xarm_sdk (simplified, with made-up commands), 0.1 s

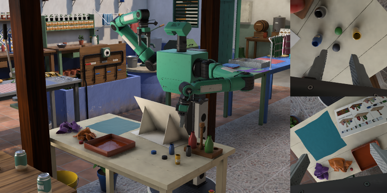R 304 -133 621, -4 0 -100, 30 96 -1, 110. L 565 407 226, 2 -11 -99, 86 51 -4, 41. Base. Camera 2198 1655 887, -71 -67 -24, -68 73 -1
right.set_servo_cartesian([304.1, -133.4, 621.3, -179.5, -2.3, 162.8])
right.set_gripper_position(850)
left.set_servo_cartesian([564.9, 406.6, 225.7, -177.9, 5.9, 120.8])
left.set_gripper_position(316)
base.move(0.0, 0.0, 0.0)

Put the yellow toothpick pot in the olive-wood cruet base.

right.set_servo_cartesian([304.3, -133.7, 621.1, -179.6, -2.4, 162.8])
left.set_servo_cartesian([577.5, 410.1, 211.4, -178.1, 6.9, 111.7])
left.set_gripper_position(340)
